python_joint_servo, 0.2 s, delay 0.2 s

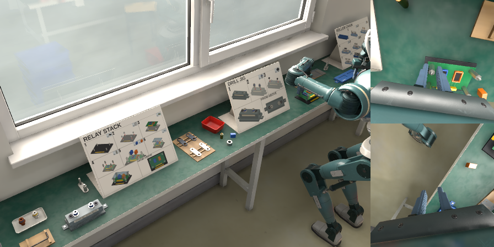R joints 91 85 -79 135 -82 98 -83, 301 -319 130, 1 0 -100, 72 70 1, 28. L joints 93 10 -100 81 94 -81 -112, 478 -9 47, 0 0 -100, -5 -100 0, 21. Torso joints 274. Base. Camera -602 1675 1229, 64 -46 -61, -58 -81 0
right.servo_j([1.584, 1.484, -1.386, 2.361, -1.434, 1.705, -1.455])
right.gripper.move(0.028)
left.servo_j([1.620, 0.173, -1.748, 1.411, 1.641, -1.414, -1.960])
left.gripper.move(0.021)
torso.move(0.274)
base.move(0.000, 0.000, 0.000)

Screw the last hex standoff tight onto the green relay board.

right.servo_j([1.581, 1.486, -1.388, 2.362, -1.437, 1.701, -1.456])
left.servo_j([1.640, 0.164, -1.780, 1.402, 1.669, -1.393, -1.087])
torso.move(0.275)
